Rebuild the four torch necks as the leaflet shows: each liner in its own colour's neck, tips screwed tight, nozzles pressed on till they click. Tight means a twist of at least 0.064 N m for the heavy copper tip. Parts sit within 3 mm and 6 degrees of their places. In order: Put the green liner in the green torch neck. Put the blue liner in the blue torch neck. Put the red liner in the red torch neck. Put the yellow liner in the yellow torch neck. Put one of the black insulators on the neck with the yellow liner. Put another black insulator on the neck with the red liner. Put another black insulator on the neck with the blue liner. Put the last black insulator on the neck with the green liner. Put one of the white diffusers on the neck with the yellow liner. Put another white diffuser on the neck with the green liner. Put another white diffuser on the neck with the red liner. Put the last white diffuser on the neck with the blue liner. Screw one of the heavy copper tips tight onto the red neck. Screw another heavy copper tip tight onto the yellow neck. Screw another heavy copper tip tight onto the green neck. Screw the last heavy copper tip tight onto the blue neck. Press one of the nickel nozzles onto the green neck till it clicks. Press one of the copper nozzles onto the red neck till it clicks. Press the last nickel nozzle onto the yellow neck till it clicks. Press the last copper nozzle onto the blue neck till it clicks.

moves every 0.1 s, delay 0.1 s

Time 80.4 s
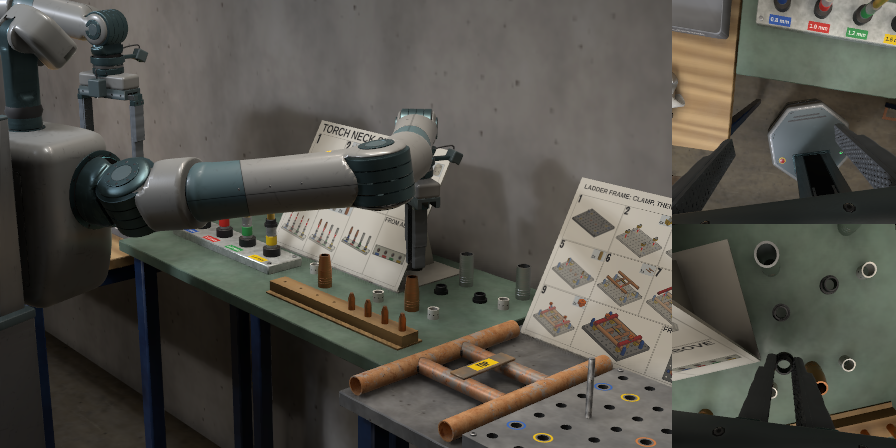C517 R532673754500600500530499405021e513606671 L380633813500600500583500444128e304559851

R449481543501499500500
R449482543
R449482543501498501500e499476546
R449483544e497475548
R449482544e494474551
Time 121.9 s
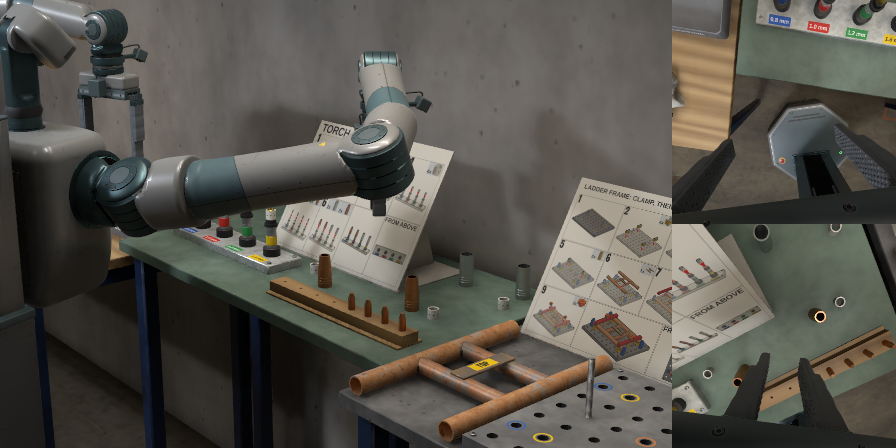C517 R518648749499600501504501400036e512602669 L380633813500600500583500444128e304559851

R540530458499509499500
R538534460500508499500
R535540463500508499500
R529546469500507499500
R523552475499505499500
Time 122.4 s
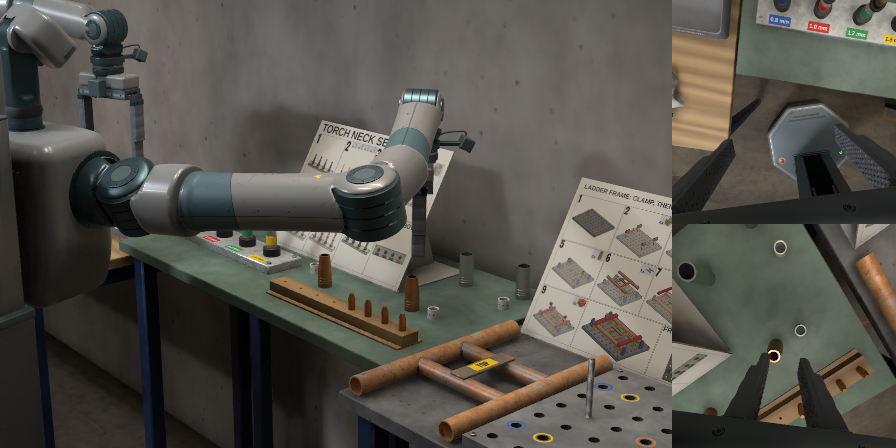C517 R535663732499600500491500400036e508614655 L380633813500600500583500444128e304559851

R515550483
R508541490
R502526495
R500513498
hold
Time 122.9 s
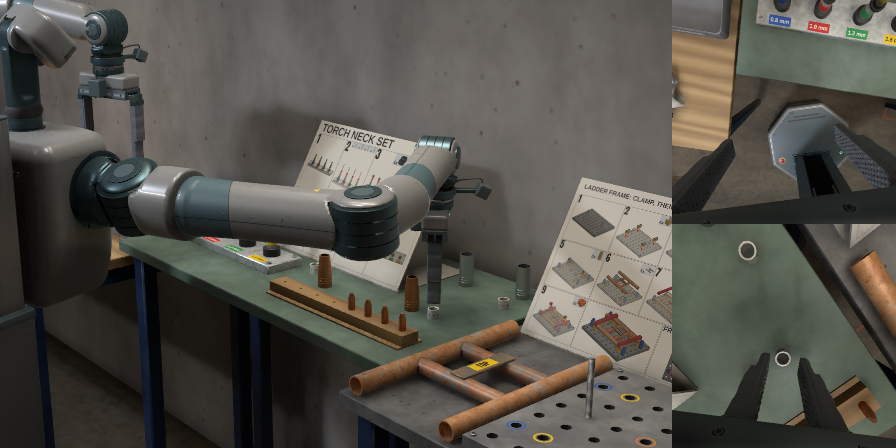C517 R541682726500600500488500401036e506621649 L380633813500600500583500445128e304560851

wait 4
R498498500
R498498501
hold
hold
hold
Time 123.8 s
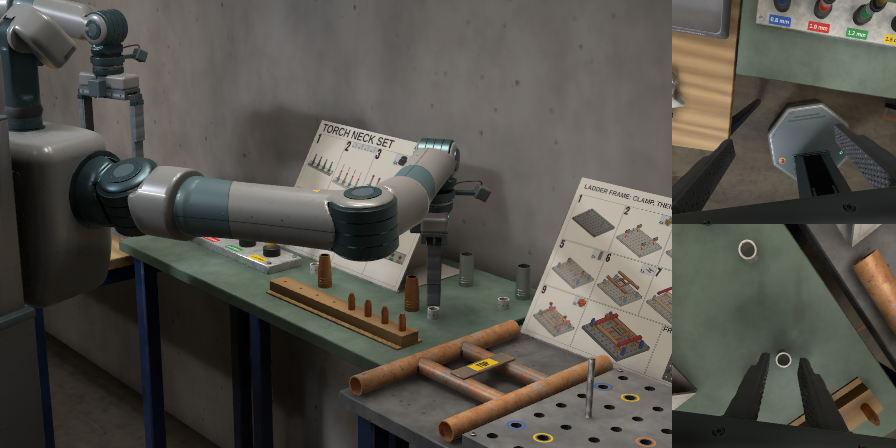C517 R541682726500600500488500401036e506621649 L380633813500600500583500444128e304559851

R499506500
R499514500
R499519500
R499518499
R499511499
hold
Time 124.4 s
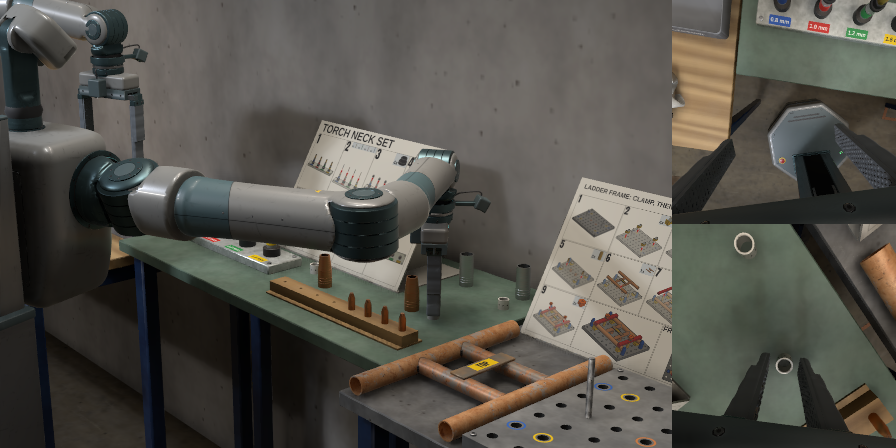C517 R541688726500600500488500401036e506622649 L380633813500600500583500444128e304559851

R498500500
R498499500500500500480
hold
hold
hold
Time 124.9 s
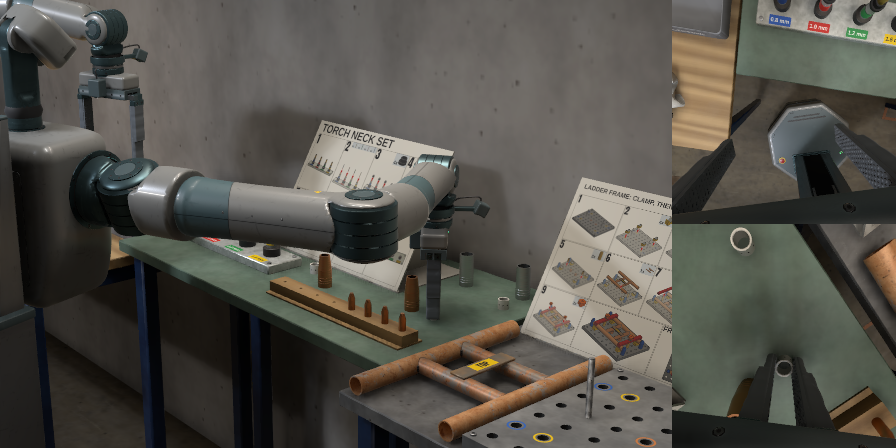C517 R541690726500600500488500401020e506622649 L380633813500600500583500444128e304559851

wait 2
R499487500500499500500
R498475501500498500500
R496458503500497500500
R493447506500495500500
R488440510500495500500e505483512 Le501501501
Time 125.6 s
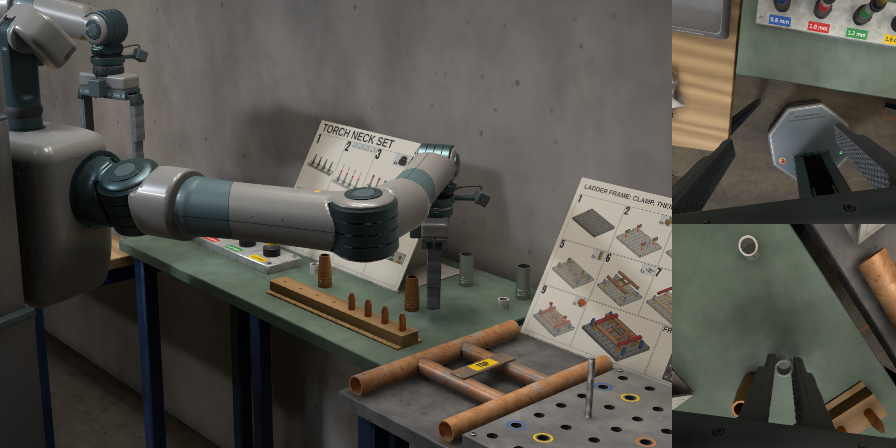C517 R541683727500600500490500400020e506621649 L380633813500600500583500444128e304559851

R484438515500494500500e506477516
R477440522500494500500e508474522
R471444528500494500500
R465453534499494500500
R461461538500494500500
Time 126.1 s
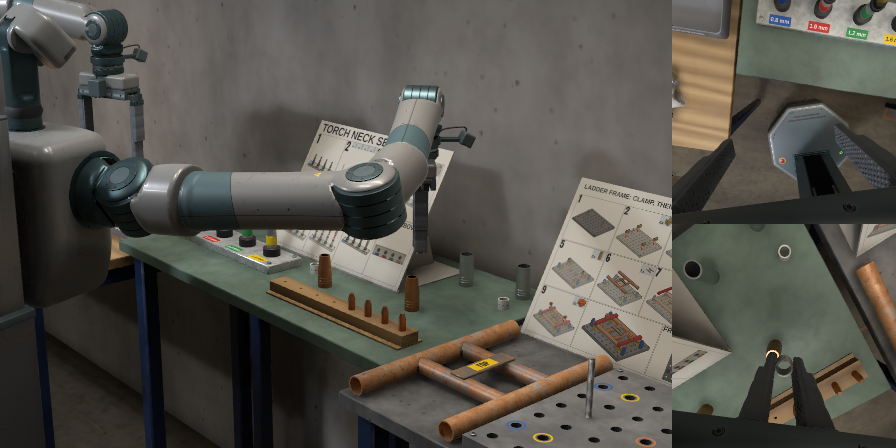C517 R533657734500600500499500400020e509612656 L380633813500600500583500445128e304560851

R457469542500494501500
R455476545500494501500e506469538
R453483547500494501500
R453489547500494500500
R452494548501494500500
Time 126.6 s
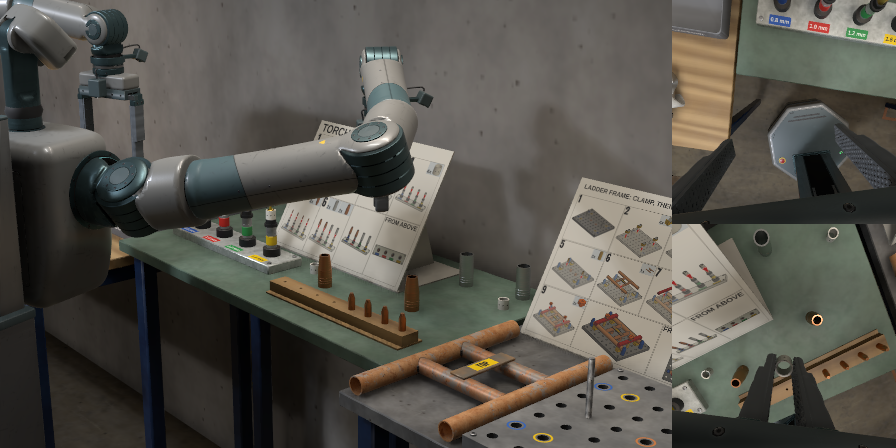C517 R515644753500600499508499400020e512599672 L380633813500600500583500444128e304559851

R452497548501494501500e501477547
R451501548501494501500e499477550
R451503549501494501500e497478552
R451505549501494500500e495481555
R452506549501494500500e493484557
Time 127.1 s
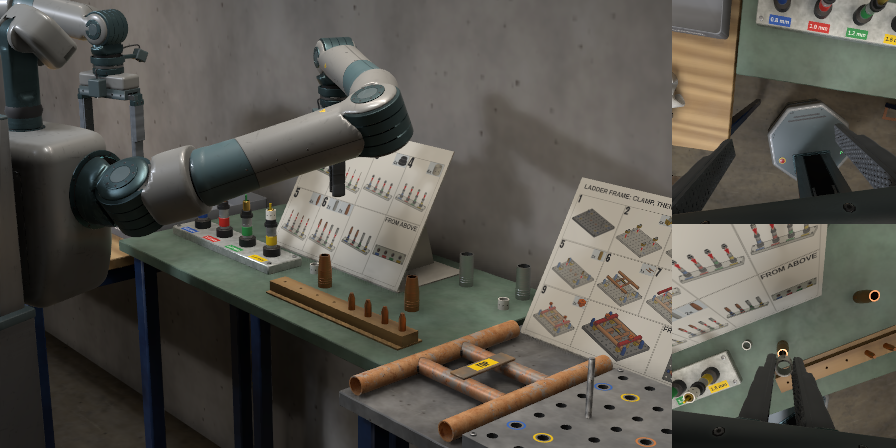C517 R495643774500600499517499402020e512589693 L380633813500600500583500444128e304559851

R452507548501494500500e490485558
R452507548501495501500e488488559
R452507548501495501500e485490560
R452507548501494501500e482492560
R452508548501494500500e479494561
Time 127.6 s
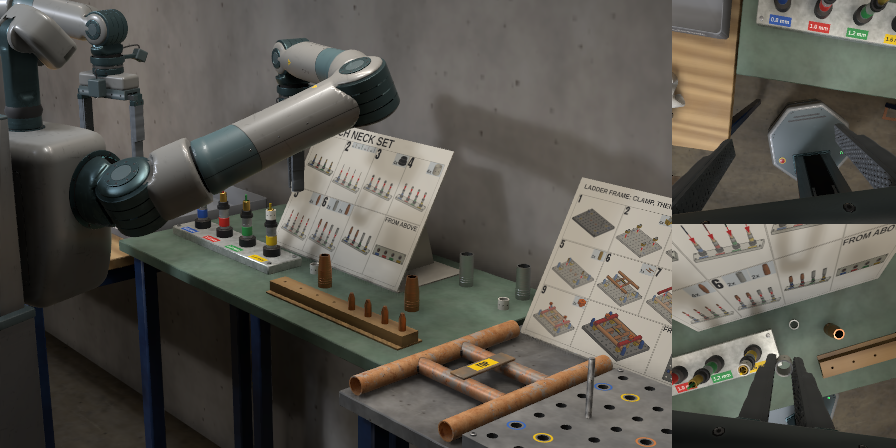C517 R474646796500600499526499403020e507582718 L380633813500600500583500444128e304559851

R453508548501494500500e477496560
R453509547501494500500e474498559
R456510545501494500500
R465511535501495500500
R476511523
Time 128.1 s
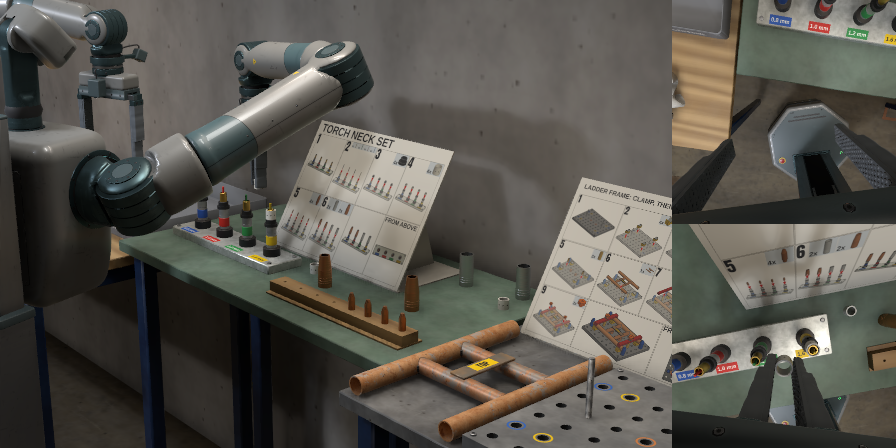C517 R453651817500600499534499406020e497579745 L380633814500600500583500444128e304559851

R488507511
hold
hold
hold
hold
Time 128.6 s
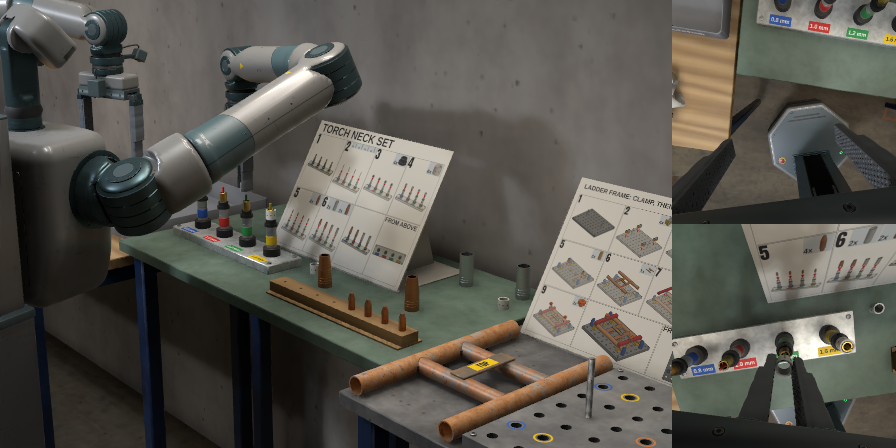C517 R447654824500600500537500407020e493581752 L380633813500600500583500444128e304559851

R499500499500499500500
hold
R500502499
R501505498
R501513498
R501521498
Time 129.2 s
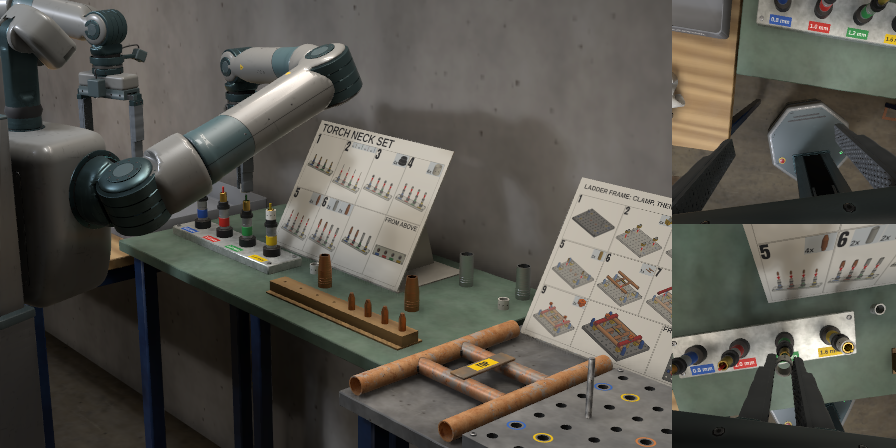C517 R447655824500600500538500407020e493581752 L379633814500600500583500445128e304559851

R500524499
R499521499e502510504
R499515499
hold
hold
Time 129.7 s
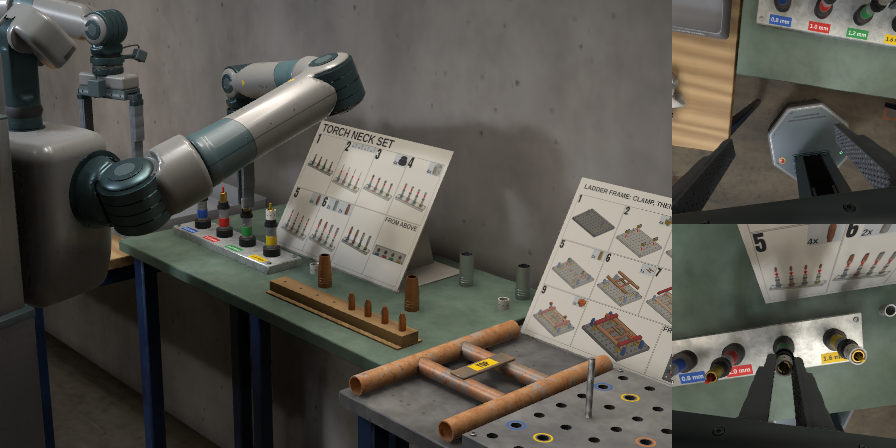C517 R447664823500600500538500407020e494585753 L380634814500600500583500445128e304559851

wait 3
R500500498
R501500498
hold
hold
R500500498500500500515
hold
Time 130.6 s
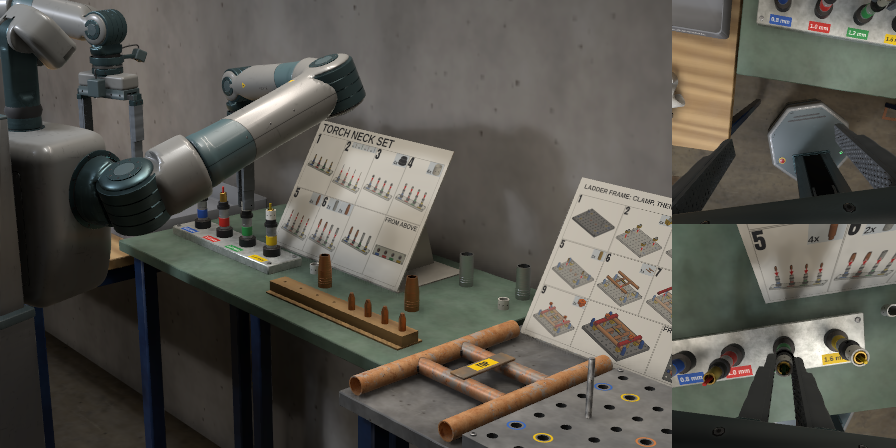C517 R447664823500600500538500407020e495586753 L379633814500600500583500445128e304559851

hold
hold
R500497499
R500489499
R500477499
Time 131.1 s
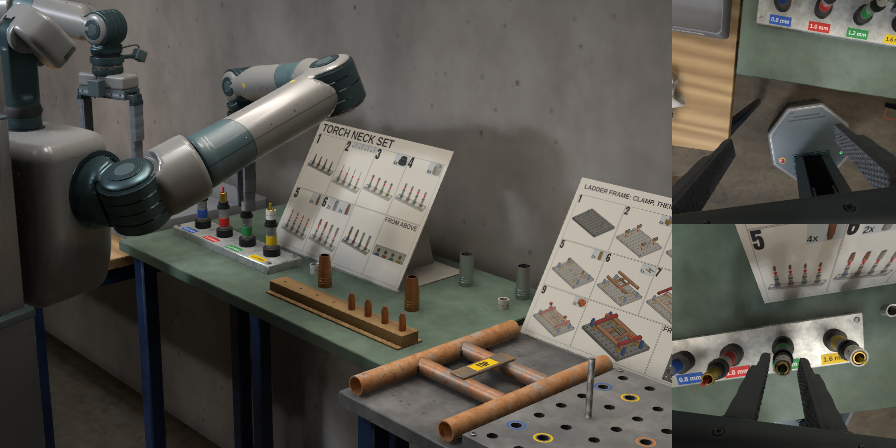C517 R448664823500600500538500407035e495586753 L380633814500600500583500444128e304559851

R502460497
R507449492e497477486
R520457481e506482474
R533475471e517493464
R542500463e526508458
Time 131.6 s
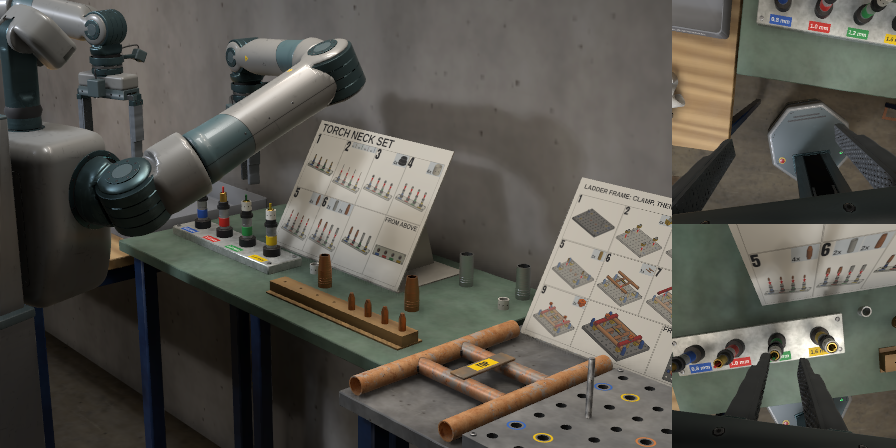C517 R452648820500600500538500407035e495579748 L379633814500600500583500444128e304559851

R545518461e529518456
R544531461e528525457
R542536462e526528458
R540539464e523529460
R538543465e520530462
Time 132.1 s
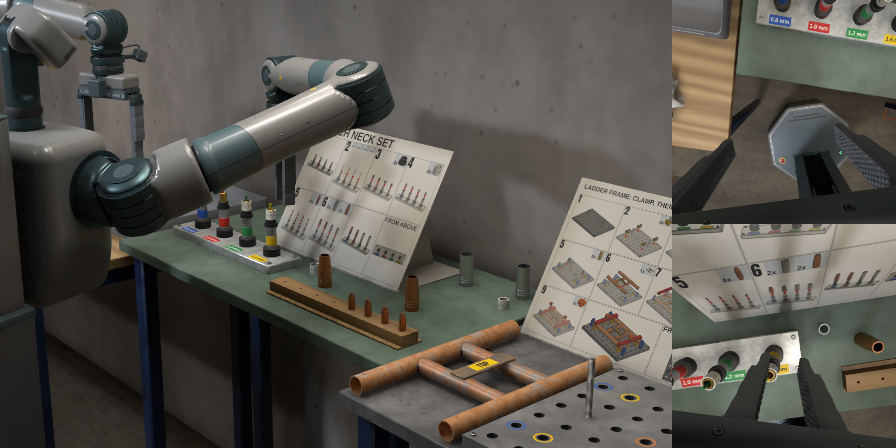C517 R471658803500600500538501407035e507586728 L380633813500600500583500445128e304559851

R534548469e517531467
R529550473e514531472
R519544482e509525484
R510535490
R503520496
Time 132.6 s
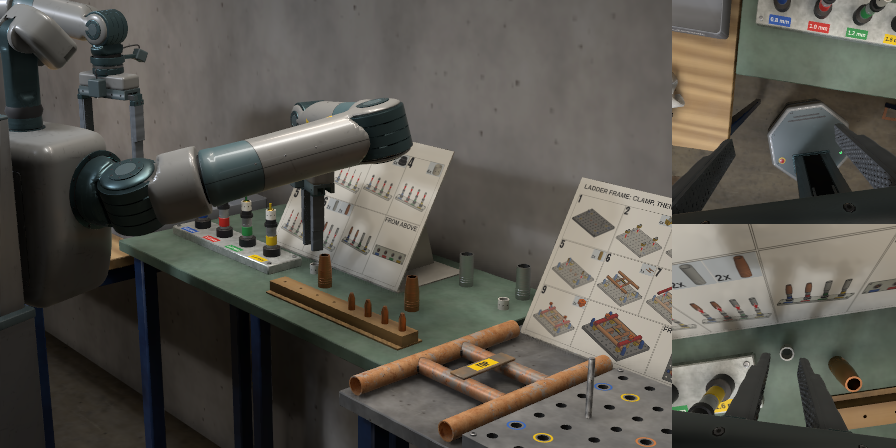C517 R485678792499600500538500407035e514599713 L380633813500600500583500445128e304559851

hold
hold
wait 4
R499498501
hold
hold
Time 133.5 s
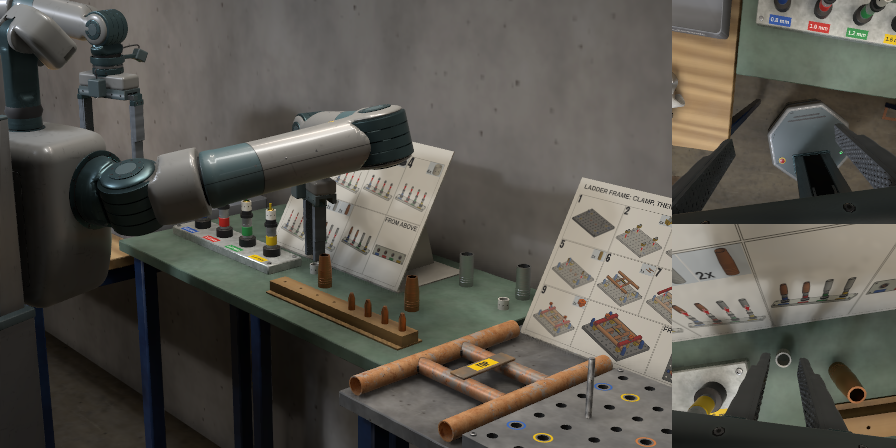C517 R485682791500600500538500407035e515601712 L380633813500600500583500444128e304559851

R499499499
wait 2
R499507499
R499515499
R499520499
R499518500
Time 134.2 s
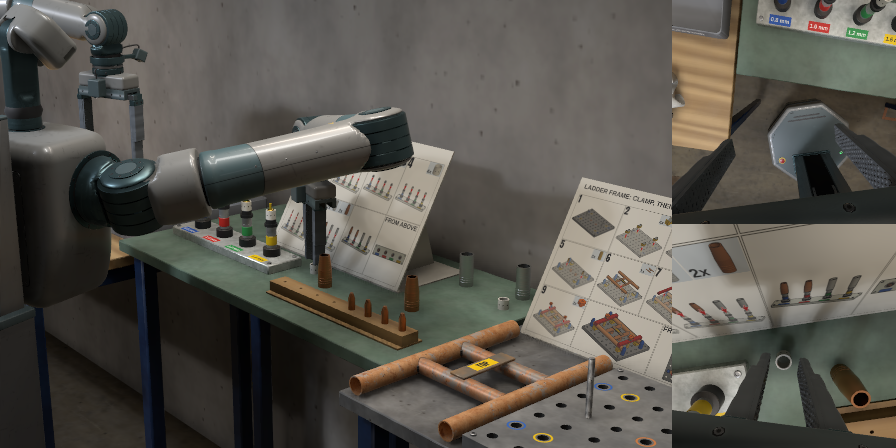C517 R485685791500600500538500407035e515602713 L380633813500600500583500444128e304559851

R499512500
hold
hold
R499499499500500500481
hold
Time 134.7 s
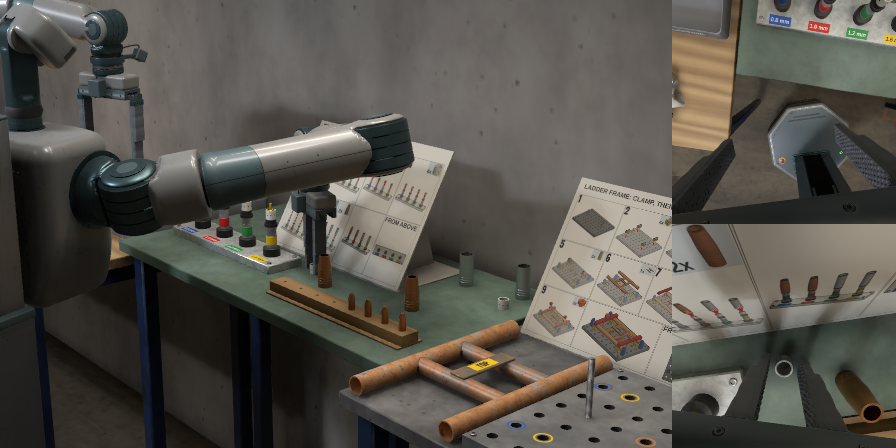C517 R485690791500600500538500407035e515605713 L380633813500600500583500444128e304559851

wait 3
R499499500500500500496
hold
hold
R499489500
R498477500
R496461502e496480500
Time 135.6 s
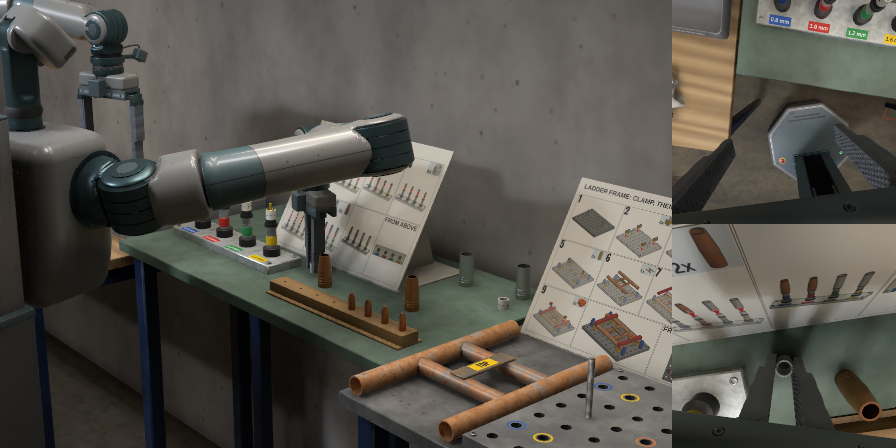C517 R485688791500600500538500407020e515605713 L380633813500600500583500444128e304559851

R494450504
R489443509
R484442513
R477445520e486469525
R471451526
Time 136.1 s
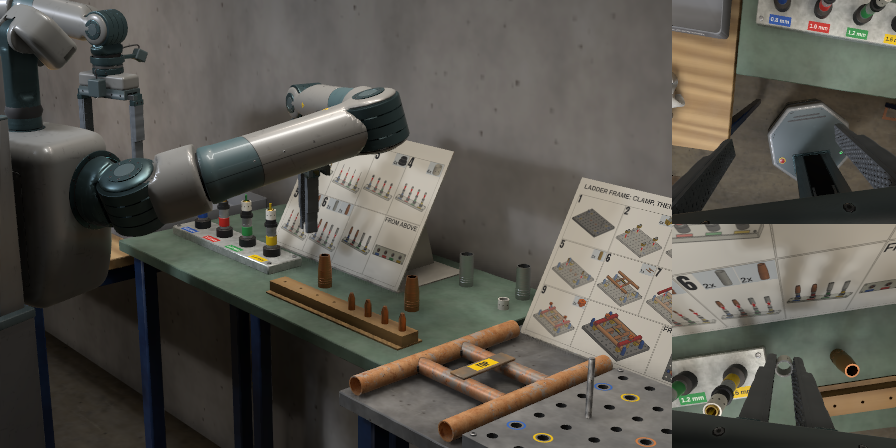C517 R481666795500600500538500407020e513595715 L380633813500600500583500444128e304559851

R464460533
R459469537
R456480541e475482552
R455487542e473485552
R454494543e471489553
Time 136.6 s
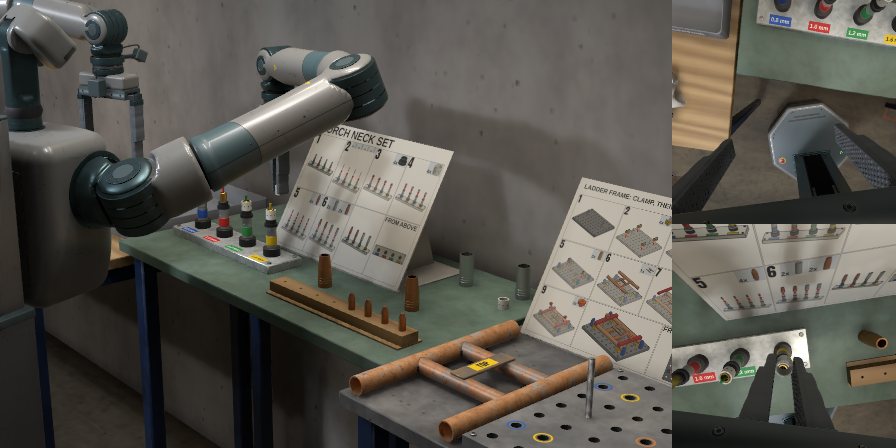C517 R465651811500600499538499407020e504583732 L380633813500600500583500444128e304559851

R453498543
R453500543501500500500
R453501543
R454503542
R457505540e464502544
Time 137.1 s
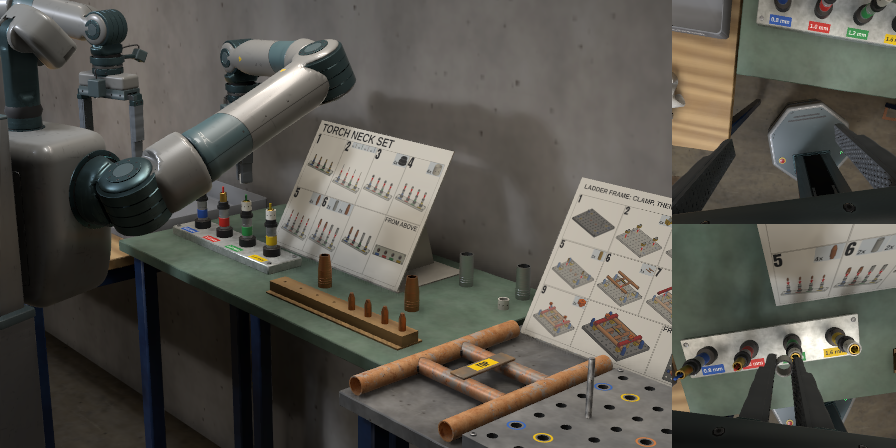C517 R445651830500600499537499407020e490580756 L380633814500600500583500444128e304559851

R467507531
R479509520
R490507509
hold
hold
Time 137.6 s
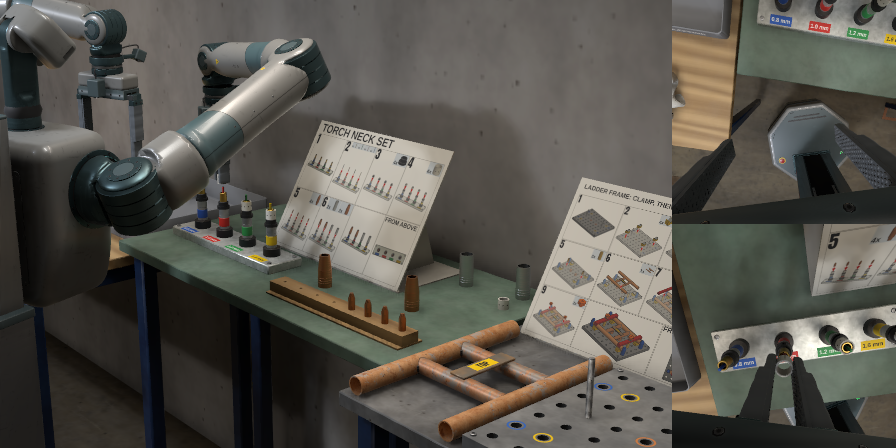C517 R433654841500600499537499407020e479581769 L379633814500600500583500444128e304559851

hold
hold
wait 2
R501499498
R501499497
hold
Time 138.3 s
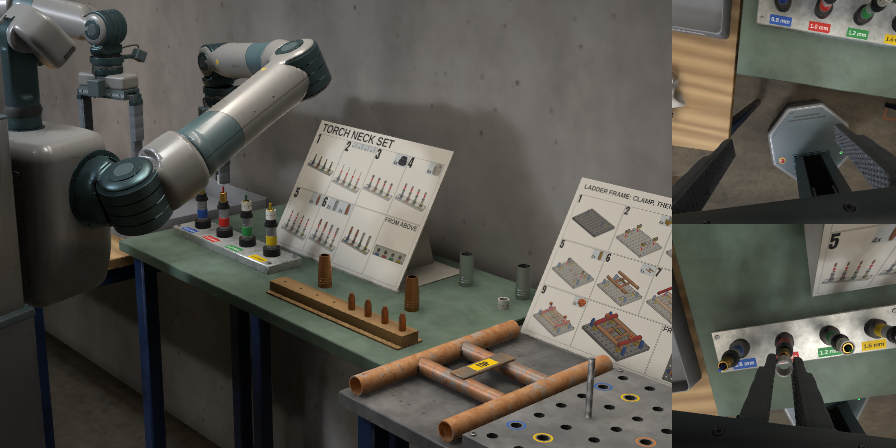C517 R433654841500600500537500407020e479581770 L379633814500600500583500445128e304559851

hold
hold
R500505499
R500512499
R500520499
R499522499
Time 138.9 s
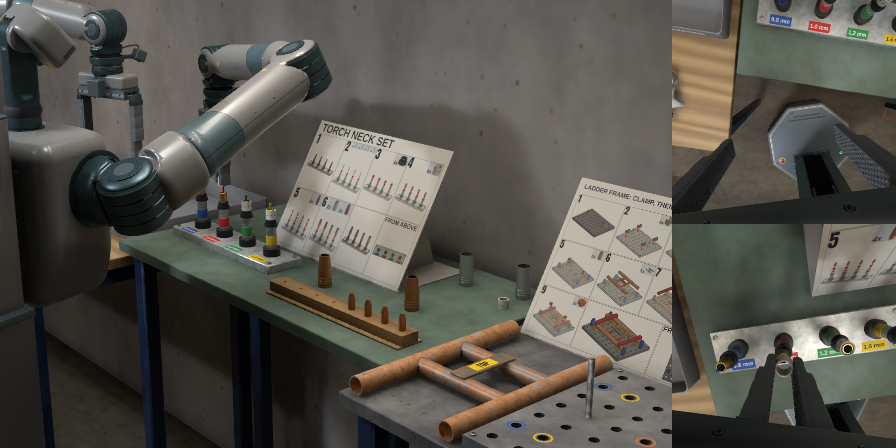C517 R433656841500600500537500407020e479582770 L379633814500600500583500445128e304559851

R499521499
R500515499
R500508498
R500503499
hold
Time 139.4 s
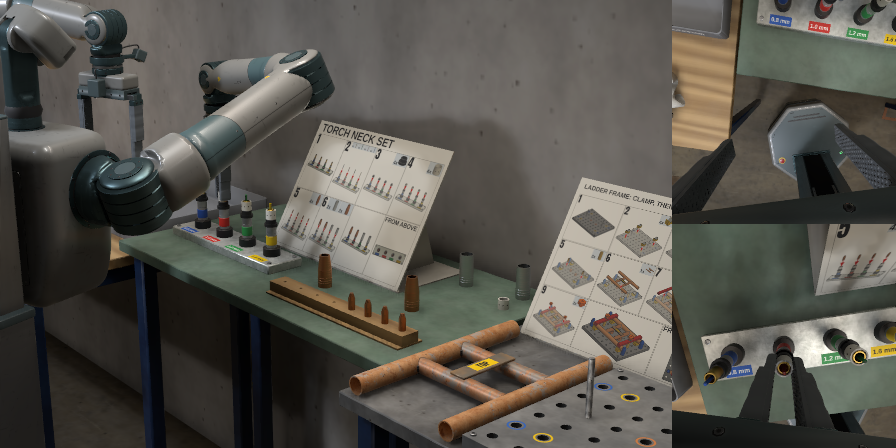C517 R433664841500600500537500407020e481586771 L379633814500600500583500444128e304559851

hold
hold
R500499499500500500516
hold
hold
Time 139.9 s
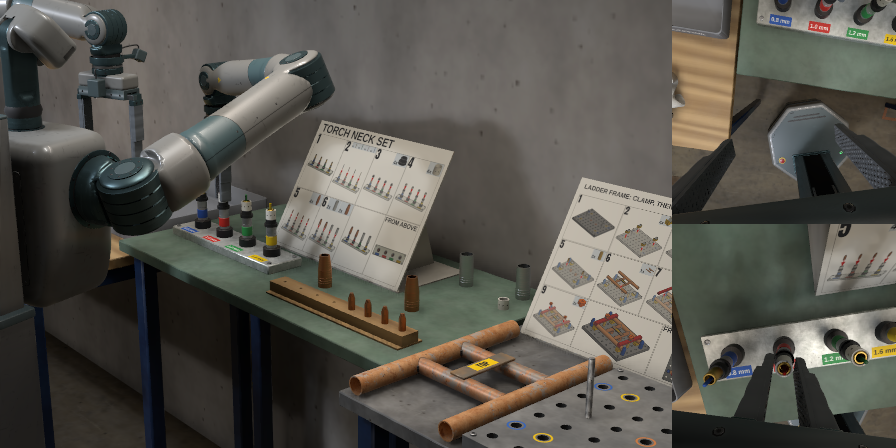C517 R433664841500600500537500407036e481587771 L379633814500600500583500444128e304559851

hold
R500494498
R500484498501501500500
R502468497
R506453494500502500500e497476489
R515445488500503500500
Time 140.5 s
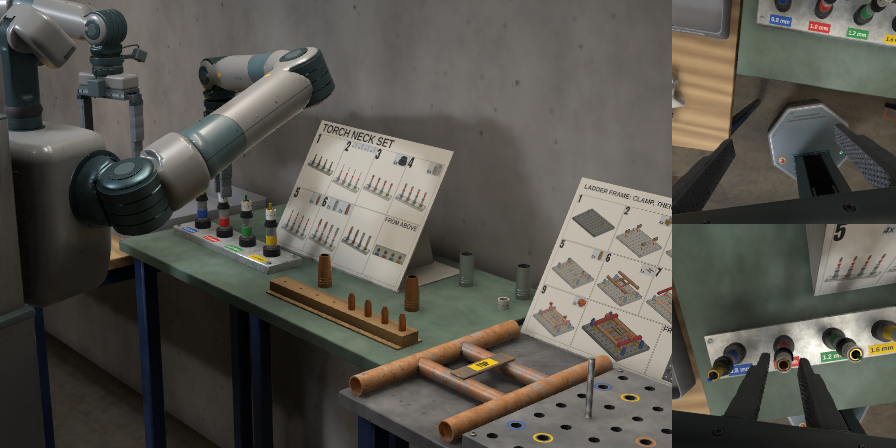C517 R434660841500600500537500407036e481584770 L379633814500600500583500444128e304559851

R526447479500503500500
R538457471500503500500
R546468465
R551477462499503500500e529494456
R553483460499503500500e529498455
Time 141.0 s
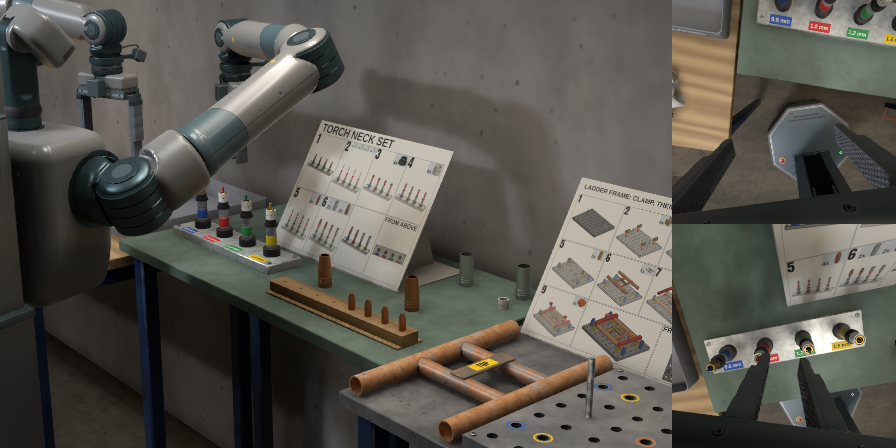C517 R446639832500600501533501406036e486575757 L379633814500600500583500444128e304559851

R553487459e528501453
R554492459500503500500
R554495459
R554497459499503499500
R554498459499503499500e521511456
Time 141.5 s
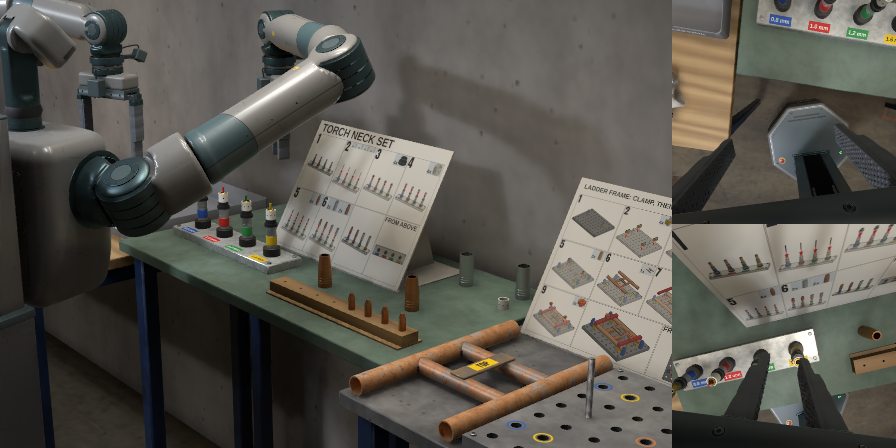C517 R470634815499600501529501404036e500576735 L380633813500600500583500445128e304559851

R554500460e518511456
R554501460500503500500e517513456
R554503459499503500500e515516458
R554503459499503499500e513516460
R553504460499503499500e511517462
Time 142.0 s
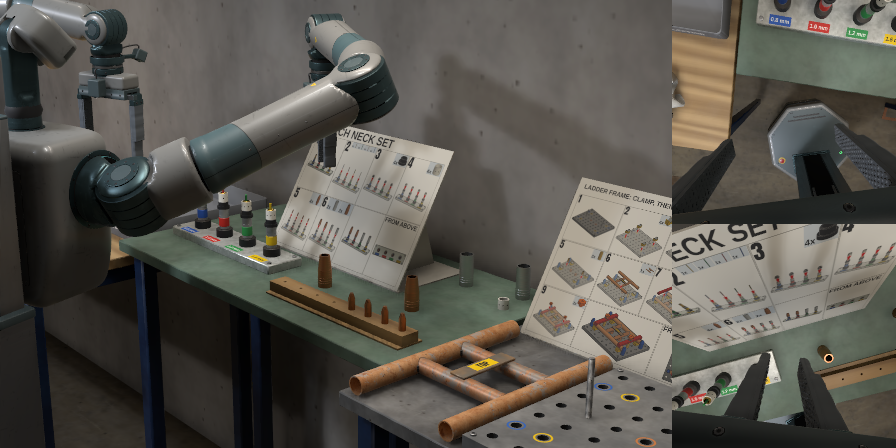C517 R494635797499600501525501403036e508581714 L380633813500600500583500444128e304559851

R553505460500503499500e509517463
R553507460e507516465
R553508460500503499500
R553509460
R553510460499503499500
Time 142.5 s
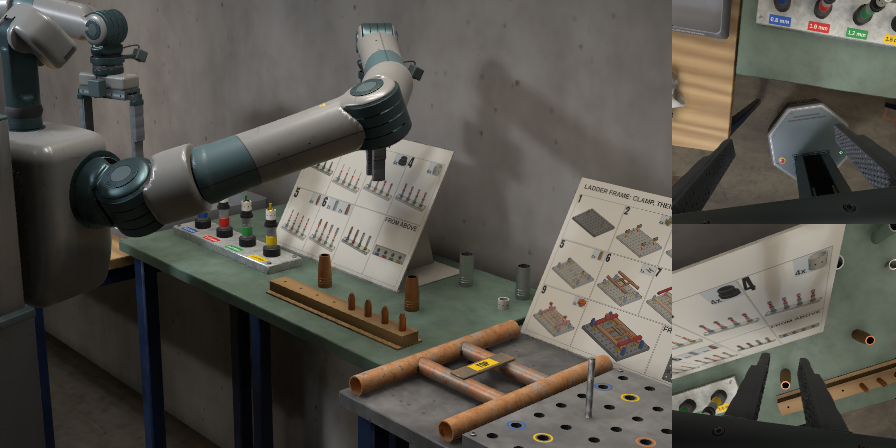C517 R518638779499600501521501402036e512589696 L380633813500600500583500444128e304559851

R552512460499503500500
R552514461499503499500
R551516462500503499500e501513480
R550519462500503499500
R549521462500503499500
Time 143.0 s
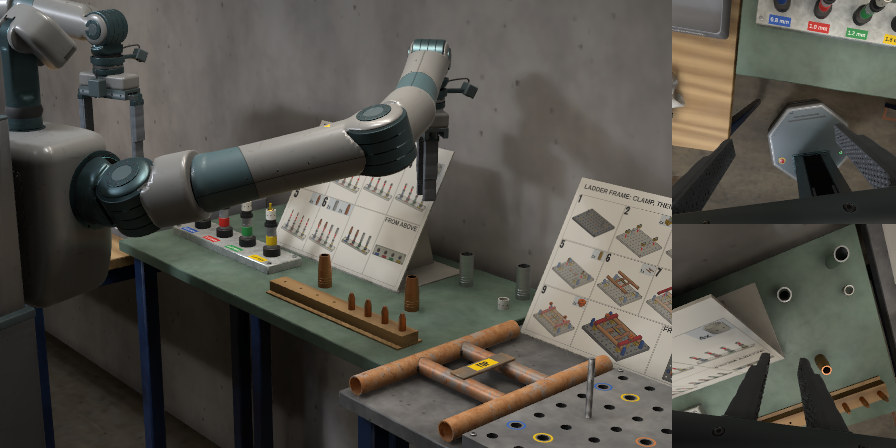C517 R542644762499600500517500401036e514597684 L380633813500600500583500445128e304560851

R548525463
R547530465499502499500
R544536467499503499500
R540542470500503499500
R534547475500503499500e502514498
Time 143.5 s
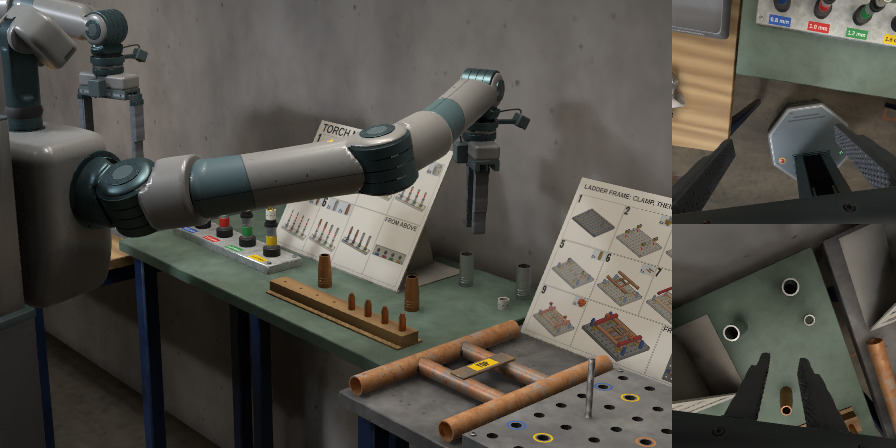C517 R564656746499600500513500401036e514604679 L380633813500600500583500445128e304560851

R526553480500503499500
R517551487
R509543493500502498500
R503528498
R500514499
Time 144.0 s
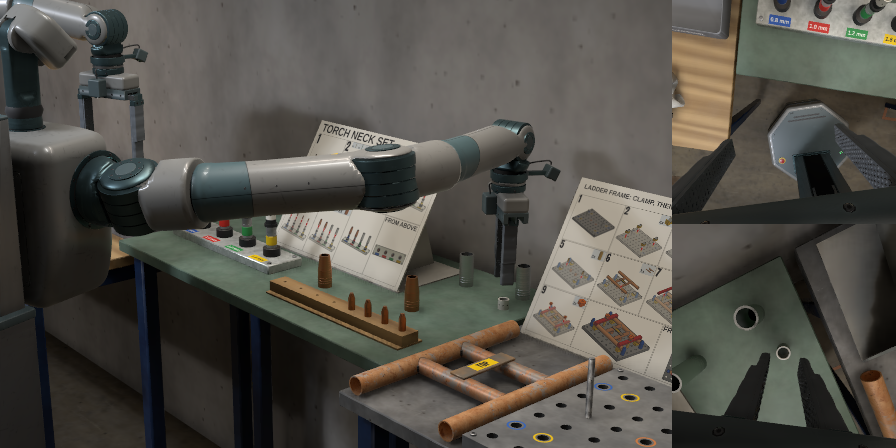C517 R575678738499600500509500400036e515611677 L380633813500600500583500444128e304560851

hold
hold
hold
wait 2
R498498500
R497497501
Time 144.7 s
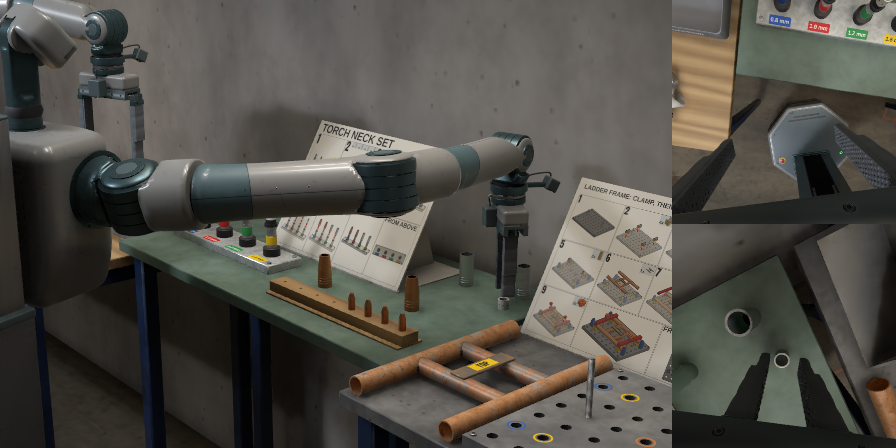C517 R576682738500600500508500400036e515613677 L380633813500600500583500444128e304559851

hold
R498498501
hold
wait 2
R499506500
R499514500
